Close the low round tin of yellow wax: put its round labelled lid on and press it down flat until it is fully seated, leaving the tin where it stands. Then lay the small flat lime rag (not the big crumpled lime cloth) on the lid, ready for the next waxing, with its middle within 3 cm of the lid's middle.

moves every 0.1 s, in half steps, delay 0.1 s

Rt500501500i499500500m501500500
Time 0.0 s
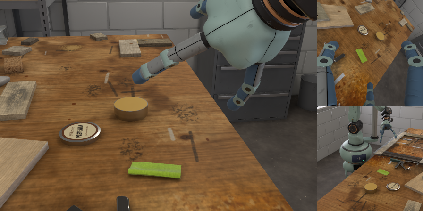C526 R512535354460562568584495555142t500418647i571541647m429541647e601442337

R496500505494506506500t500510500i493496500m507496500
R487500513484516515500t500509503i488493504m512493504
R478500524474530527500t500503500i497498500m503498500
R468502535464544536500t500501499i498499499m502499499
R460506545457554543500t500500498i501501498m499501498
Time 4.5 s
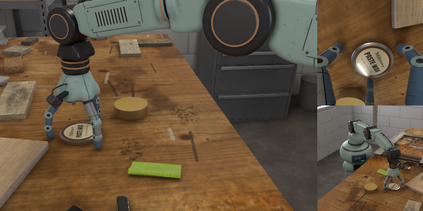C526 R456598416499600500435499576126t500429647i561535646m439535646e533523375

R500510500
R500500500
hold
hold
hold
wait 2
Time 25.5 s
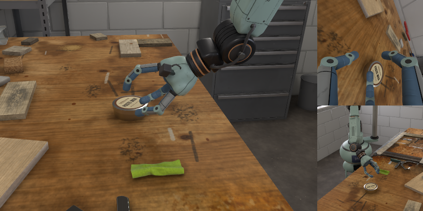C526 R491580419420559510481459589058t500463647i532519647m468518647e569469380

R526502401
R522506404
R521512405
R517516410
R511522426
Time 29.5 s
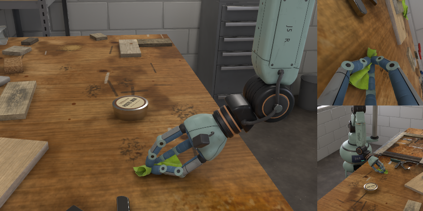C526 R501598382419559494465459584003t500493647i508505649m492507649e560474378

Rt500519489i476486481m525483481
Rt500528480i466480467m535477467
Rt500529478i464479464m536476464
Rt500529479
Ri465479465
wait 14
R500500500
hold
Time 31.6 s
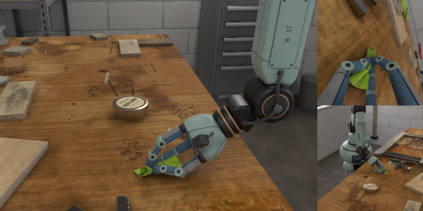C526 R501598382419559494465459584001t500494646i508505648m493507648e559475378

R498498501
R500496500t500524484i470482473m531479473
R500494500t500518489i476485481m524483481
R500490500t500515492i481488486m520485486
R500484500
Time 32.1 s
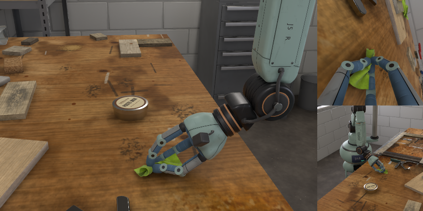C526 R501597382420559495465460584001t500493647i508505648m493507648e560474377

R500480500t500515492
R500478500
R500486500
hold
hold
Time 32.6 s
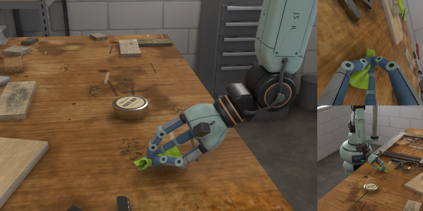C526 R501593382420559495465459584001t500493647i507505648m493507648e563470375

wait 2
R499484503
R498464508
R495450525500502500500
R488444544498504501500
R482448567499506503500
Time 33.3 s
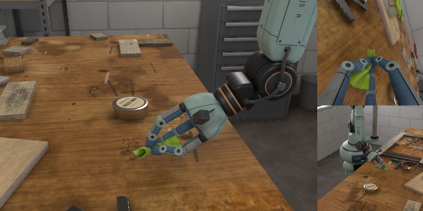C526 R501586384419559495465459584001t500493647i507504648m493507648e567465372

R478458582499508503500
R474468591499510503500
R474478594501510502500
R475488596501508502500
R475494596501508504500t500516491i479488485m522485484
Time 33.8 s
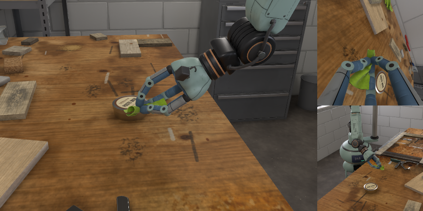C526 R494576407418557501472459587001t500493647i507504648m493507648e572463374

R473502597501510504500i480489486m520485485
R475508596501510502500t500518489i478487483m523484482
R475518593501510502500t500521487i474485479m527482478
R478528589501510504500t500523485i471483476m530480475
R481536573t500525483i469482472m532478471
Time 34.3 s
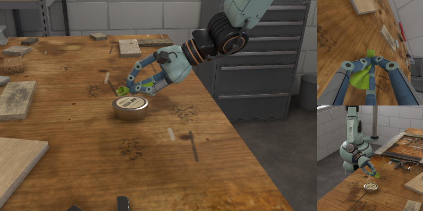C526 R487577434417555507480459589001t500493647i507504648m493507648e569473385

R485540553501504502500t500528480i466480467m535477466
R491538530t500529479i465480466m536476465
R496530512t500527481i467481469m534477468
R499516503t500524484i470483474m531479473
R500504500t500519489i476486482m525483481
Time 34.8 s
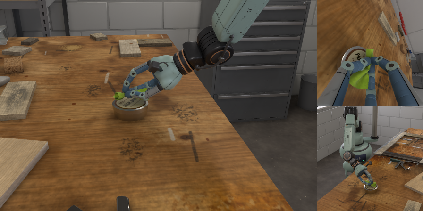C526 R483587446417554510484458589000t500494646i507504648m493507648e566485394

Rt500514492i481489487m520486486
hold
Rt500515492
Rt500514492i482490487m519486486
R500504500t500506495i490494491m511491491
R500506500t500490499i506504497m495500497
Rt500479500i517510499m483507498
